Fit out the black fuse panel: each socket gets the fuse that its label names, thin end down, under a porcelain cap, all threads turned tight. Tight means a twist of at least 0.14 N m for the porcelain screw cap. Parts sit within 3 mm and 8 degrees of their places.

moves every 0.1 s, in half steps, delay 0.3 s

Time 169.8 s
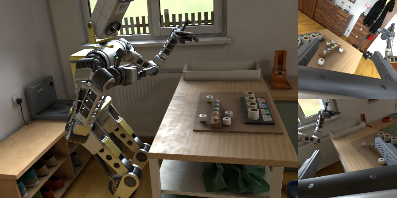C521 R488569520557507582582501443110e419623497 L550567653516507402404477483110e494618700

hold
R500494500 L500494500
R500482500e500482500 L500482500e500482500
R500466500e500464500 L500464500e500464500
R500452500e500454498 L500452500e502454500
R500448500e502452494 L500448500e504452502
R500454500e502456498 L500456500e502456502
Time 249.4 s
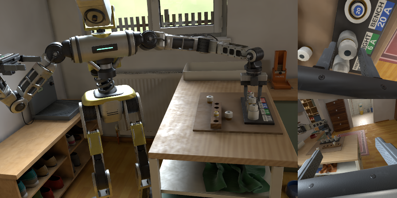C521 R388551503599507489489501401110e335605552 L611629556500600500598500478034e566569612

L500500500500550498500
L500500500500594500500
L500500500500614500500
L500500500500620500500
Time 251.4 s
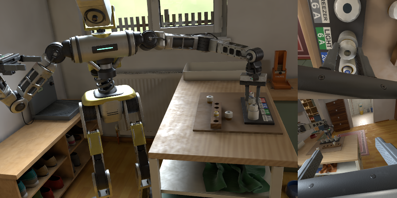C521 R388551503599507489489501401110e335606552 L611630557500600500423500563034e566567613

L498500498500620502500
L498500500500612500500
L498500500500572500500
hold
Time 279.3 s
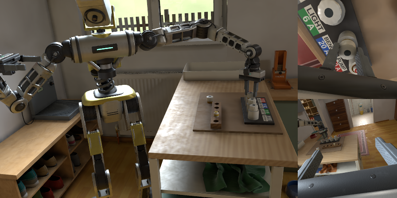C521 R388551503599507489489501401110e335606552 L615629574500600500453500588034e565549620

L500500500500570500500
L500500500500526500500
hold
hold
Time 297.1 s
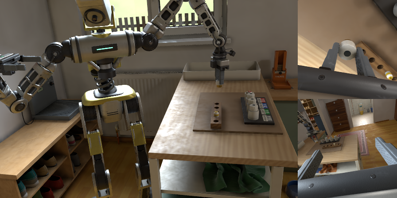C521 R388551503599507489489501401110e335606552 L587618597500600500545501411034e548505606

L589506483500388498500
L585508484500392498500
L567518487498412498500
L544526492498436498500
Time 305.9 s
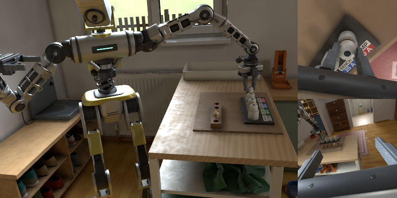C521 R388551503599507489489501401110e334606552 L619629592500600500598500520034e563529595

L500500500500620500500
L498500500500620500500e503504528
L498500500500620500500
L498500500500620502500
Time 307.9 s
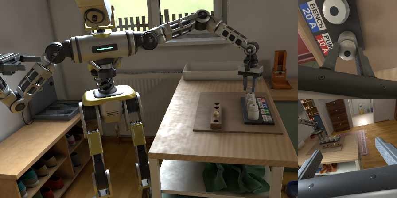C521 R388551503599507489489501401110e335605552 L619630591500600500443500582034e564539621

hold
hold
L500498502500500500513
hold
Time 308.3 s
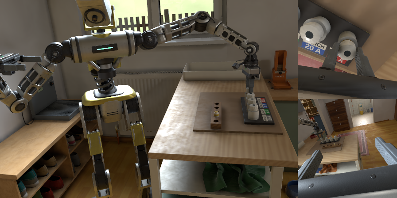C521 R388551503599507489489501401110e335605552 L619630591500600500502500600034e563541622

L500500498500498500500
L500500498500468500500
L500500500500420500500
L500500500500390500500
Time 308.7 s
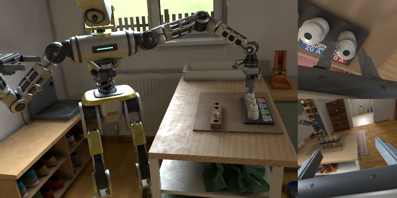C521 R388551503599507489489501401110e335605552 L619629592500600500502500600047e563540622

L500500498500382500500
L500500500500380500500e499484484
L500500500500380500500
L500500500500380500500
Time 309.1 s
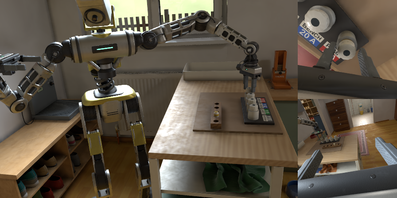C521 R388551503599507489489501401110e335605552 L619630592499600500445500583047e564539621

L502498500500380498500
L500500500500380500500
L498500498500380500500
L500500500500380500500
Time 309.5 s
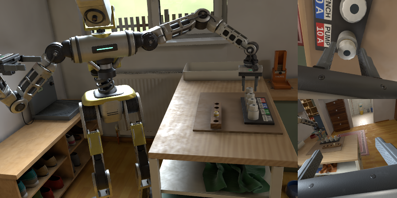C521 R388551503599507489489501401110e335606552 L619630592500600500400500509047e564536617

L500500500500380500500
L500500500500380500500
L500500500500380500500
L500500500500380500500
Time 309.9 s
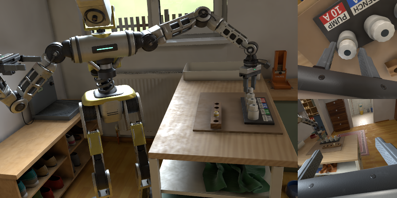C521 R388551503599507489489501401110e335606552 L619630592500600500431500427047e564534613

L500500500500380500500
L500500500500382500500
L500500500500382500500
L500500500500380500500e498492460
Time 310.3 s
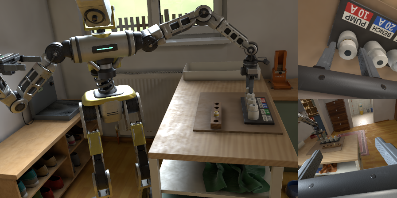C521 R388551503599507489489501401110e335606552 L619630592500600500514500401047e564531608

L500500500500380500500
L500500500500380500500
L500500500500382500500
L500500500500412500500
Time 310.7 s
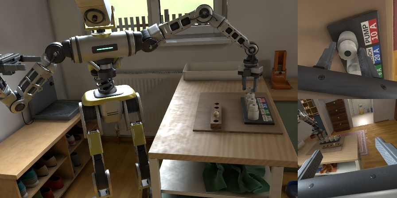C521 R388551503599507489489501401110e335606552 L619630592500600500586500449047e563530600

L500500500500460500500
hold
hold
L500500500500500500478
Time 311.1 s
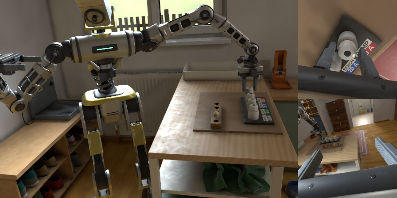C521 R388551503599507489489501401110e335606552 L619630592500600500598500520047e563529595

hold
hold
hold
L500500500500512500500
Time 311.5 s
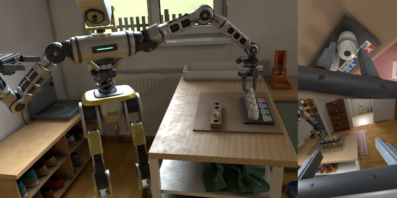C521 R388551503599507489489501401110e335606552 L619630592500600500598500521034e563529595

L500500500500556500500
L500500500500598500500
L500500500500616500500
L500500500500620500500
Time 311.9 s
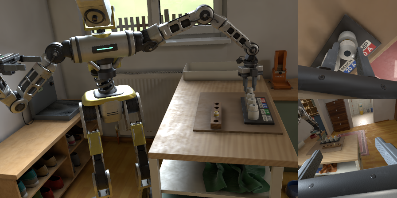C521 R388551503599507489489501401110e335606552 L619630592500600500600500503034e563529596

L500500500500620500500
L498500500500620500500
L498500500500620500500
L498500502500618500500
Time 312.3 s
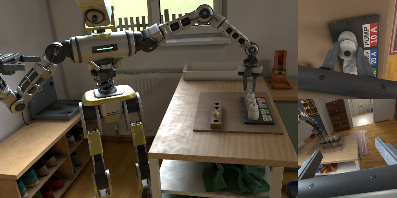C521 R388551503599507489489501401110e335606552 L619630591500600500566500425034e563530604

L498500502500618500500
L498500502502620500500
L498500502502620500500e501510520
L498500502500620502500
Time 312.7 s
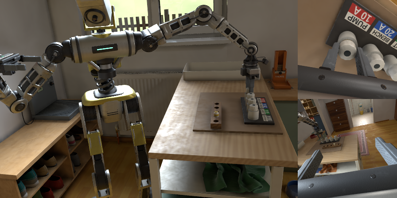C521 R388551503599507489489501401110e335606552 L619630591500600500483500402034e564533611

L500500502502620500500
L500500502500620500500
L500500502500618500500
L500500502500618500500
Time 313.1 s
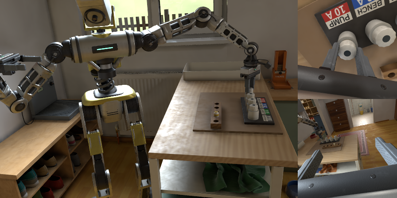C521 R388551503599507489489501401110e335605552 L619630591500600500412500453034e564535616

L500500502500620500500
L500500502500620500500
L500500502502620500500
L500498502500620500500
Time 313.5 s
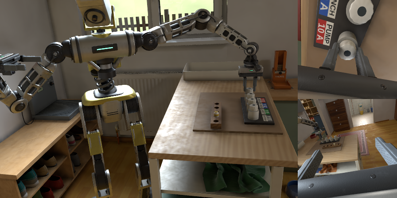C521 R388551503599507489489501401110e335606552 L619630591500600500408500539034e564538619

L500498502500620500500
L500498502500608500500
L500498502500566500500
hold
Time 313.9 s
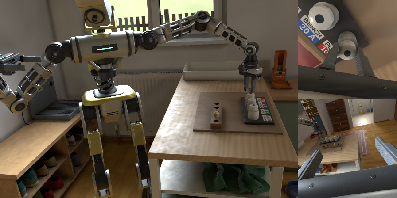C521 R388551503599507489489501401110e335606552 L619630591500600500473500596034e564540622

hold
L500498502500500500513
hold
hold
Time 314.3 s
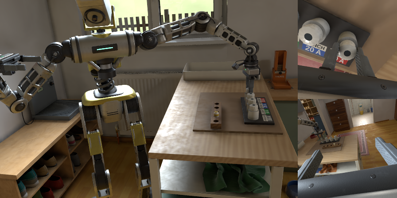C521 R388551503599507489489501401110e335606552 L619630591500600500502500600034e564541622

L500500498
L500500498500498500500
L500500498500468500500
L500500500500422500500
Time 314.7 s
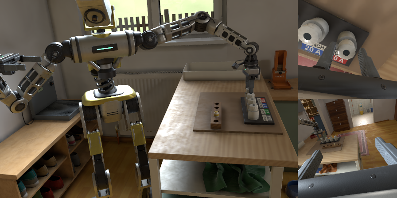C521 R388551503599507489489501401110e335605552 L619630592500600500502500600047e564541622

L500500500500390500500
L500500500500382500500
L500500500500382500500
L500500500500382500500e499484484
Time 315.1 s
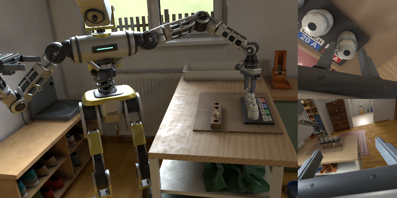C521 R388551503599507489489501401110e335606552 L619630592500600500454500589047e564540621

L500500500500380500500
L500500498500380500500
L500500500500382500500
L500500500500382500500
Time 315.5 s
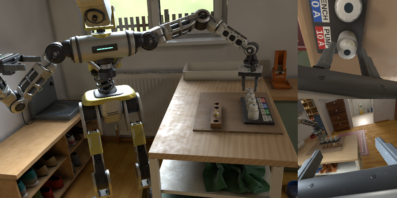C521 R388551503599507489489501401110e335606552 L619630592500600500402500521047e564537618

L500500500500382500500
L500500500500382500500
L500500500500382500500
L500500500500380500500
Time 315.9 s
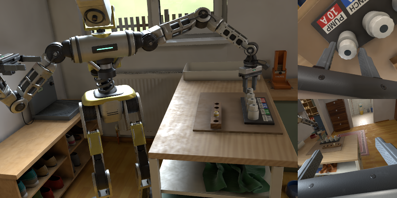C521 R388551503599507489489501401110e335606552 L619630592500600500422500437047e564535615

L500498500500380500500
L500500500500382500500
L500500500500382500500
L500500498500382500500
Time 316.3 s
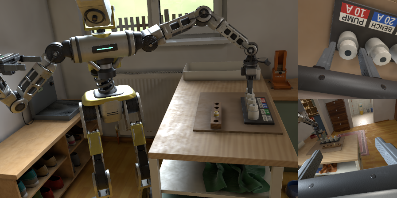C521 R388551503599507489489501401110e335606552 L619630592500600500500500400047e564532610

L500500500500382500500
L500500500500382502500e498494460
L500500500500412500500
L500500500500460500500
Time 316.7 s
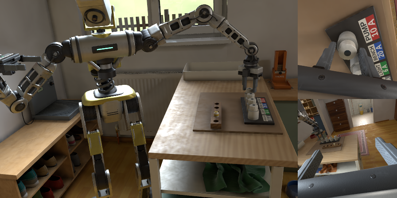C521 R388551503599507489489501401110e335606552 L619630591500600500570500429047e564531605

hold
hold
L500500500500502500478
hold
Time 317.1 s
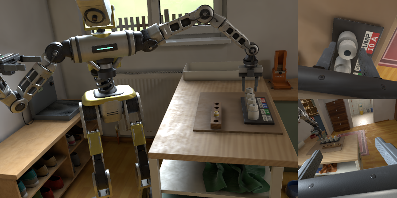C521 R388551503599507489489501401110e335605552 L619630592500600500596500473047e563530599

L500500500500500500500
hold
hold
L500500500500530500500
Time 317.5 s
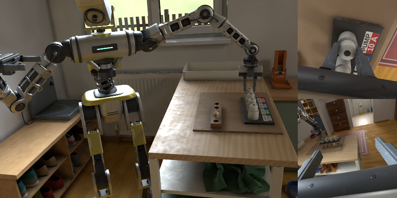C521 R388551503599507489489501401110e335605552 L619630592500600500596500472034e563530600

L500500500500576500500
L500500500500604500500
L498500500500612500500
L498500500500614500500
L498500500500614500500
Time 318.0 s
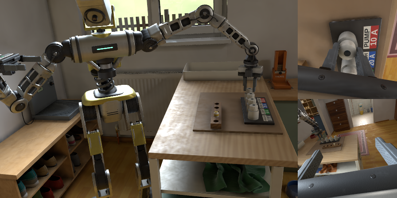C521 R388551503599507489489501401110e335605552 L619630592500600500573500432034e564531604

L498500500500614500500
L498500500500614500500
L498500502500614500500
L498500502500612500500
